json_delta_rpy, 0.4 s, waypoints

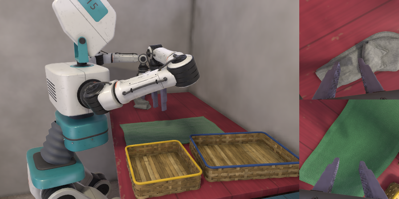R 372 -166 133, 10 1 -99, 11 -99 0, 48. L 557 273 48, 0 0 -100, -65 -76 0, 44. Base. Camera -214 -953 474, 53 79 -30, 83 -56 0

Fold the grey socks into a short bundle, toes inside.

{"right": {"position": {"x": -0.3, "y": 0.1, "z": 0.4}}, "left": {"position": {"x": 11.0, "y": 50.3, "z": 10.4}, "rotation": {"roll": -0.2, "pitch": 0.0, "yaw": 16.1}}, "base": {"forward": -0.1, "left": 0.0, "turn_left": 0.0}}
